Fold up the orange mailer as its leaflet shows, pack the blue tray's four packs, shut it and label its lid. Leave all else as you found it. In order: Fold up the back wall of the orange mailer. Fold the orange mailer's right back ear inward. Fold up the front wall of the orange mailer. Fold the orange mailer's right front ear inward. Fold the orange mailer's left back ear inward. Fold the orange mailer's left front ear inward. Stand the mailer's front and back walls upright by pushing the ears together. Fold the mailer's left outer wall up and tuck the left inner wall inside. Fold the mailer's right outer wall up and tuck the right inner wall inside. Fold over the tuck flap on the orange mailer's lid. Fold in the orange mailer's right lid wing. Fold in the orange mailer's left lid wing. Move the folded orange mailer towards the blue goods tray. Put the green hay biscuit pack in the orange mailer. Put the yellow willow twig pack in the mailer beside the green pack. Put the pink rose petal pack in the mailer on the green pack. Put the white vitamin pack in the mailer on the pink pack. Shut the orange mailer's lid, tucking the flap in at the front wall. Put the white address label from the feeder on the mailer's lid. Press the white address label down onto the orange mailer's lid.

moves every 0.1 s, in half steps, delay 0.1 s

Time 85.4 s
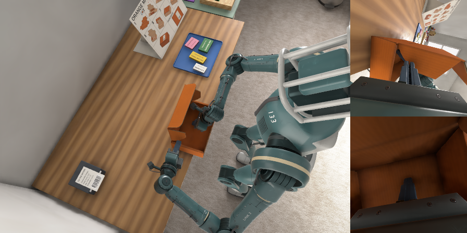C566 R508791365459590515533500594000e560749426 L489760330527536589510407535007e535755240

R502498500 L538500463461508511500
R506470499 L538500475458504514512
R520426498488500502500 L536500483456502516500
R537398502475500509510e514480542 L534500488456500518518
R553402523464500513500 L529504493459498522500
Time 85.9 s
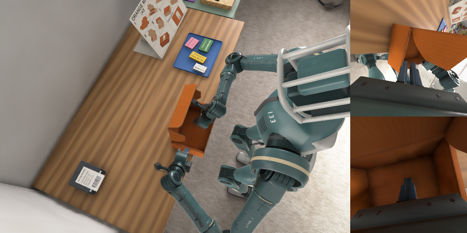C566 R511781365459591509533505594000e560747427 L499760322525569568521427565010e534742230

R563418546456500516513 L526508497460498524515
R564446572456500516500 L521512502464496527500
R557468591462500513508 L516514507467494532503
R546484608476500504500 L512516510472494536500
R531494616495498497508e628436577 L506516513475494539504
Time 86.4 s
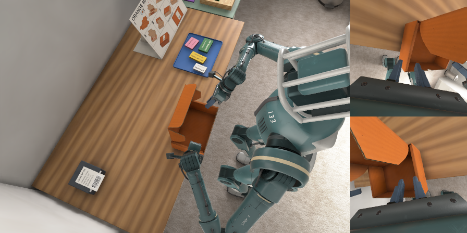C566 R527765385448583477530542585024e594742458 L505763323498592539533463587033e527738233

R515500617519496482500e561434548 L504516513476494539500
R504502615539496469508 L502516514476494539503
R493500609551496466500 L502514514476492539500
R485500598552498470500 L502512514478492538500e469522563
R489500561533500482500 L500506510486496525500e477508541
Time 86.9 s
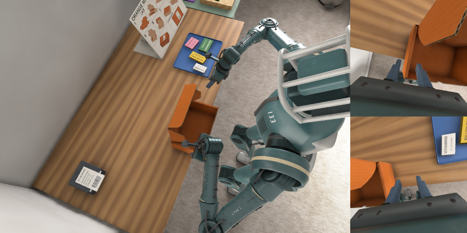C566 R528765412466594501533511594040e599731464 L506767326467592520534492594040e521744244

L498502502e492500514
R500500502504500499500 Le500498502
R500500500502500500500
L500504500
L496522501
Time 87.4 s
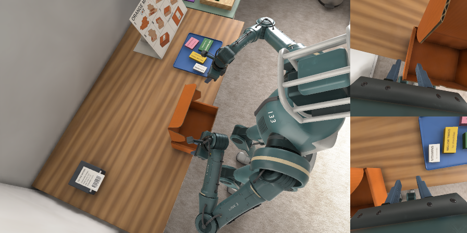C566 R527765417472595511533499594040e594729463 L506767327460590515534499594040e518745249

L494542503500500500496
L500548500
L506542497
L506526497
hold
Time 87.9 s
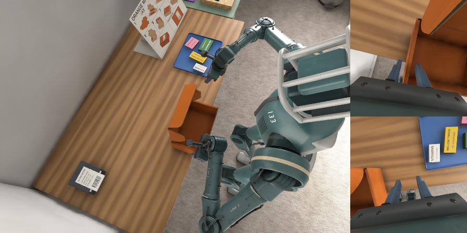C566 R527765417472595511533499594040e594729463 L506777327460590515534499594036e522747246

L500502500
L500500500500500500471
hold
hold
L500500500
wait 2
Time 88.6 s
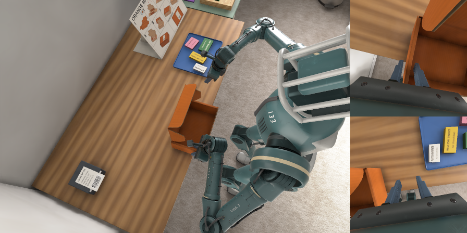C566 R526765417472595511533499594040e594729463 L506777327460590515534499594024e522747246

hold
hold
hold
L500500500500500500497
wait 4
R501506540502524502504 L495484505
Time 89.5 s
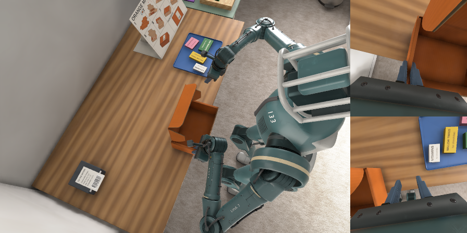C566 R526765417472595511533499594040e594729463 L506777327460590515534499594009e522747246

R502512579504546501507 L488468514
R503514595504556501500 L475466531
R502512593504558501504 L461474546500502500500
R502510591504558501500 L454484551
R504510589504558501503 L455490553502502502500
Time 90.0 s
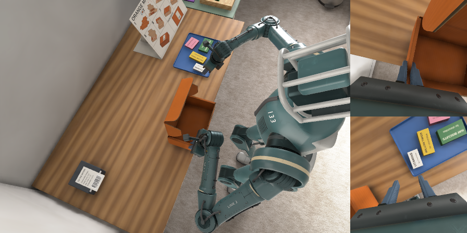C566 R527768435477595523565497576051e600729465 L501771332460590515534499594009e517748253

R505510584507556503500 L455496555502502502500
R505510584507556503503 L453500555
R505510582505556503500e500494502 L453502555502502500500
R507510582504558501504 L455504553e481492544
R507510582504558501500 L455508553502502502500
